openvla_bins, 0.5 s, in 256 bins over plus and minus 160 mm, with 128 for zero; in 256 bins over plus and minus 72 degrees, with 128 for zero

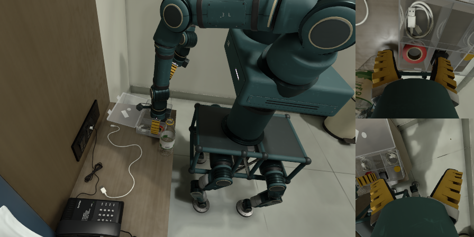R -37 -241 1064, -42 58 70, 23 -68 70, 87. L -98 30 988, -12 70 71, 17 -69 71, 71. Camera 788, 12 -70 -71

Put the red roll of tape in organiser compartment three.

128 128 128 128 128 128 254 130 102 102 128 129 132 254
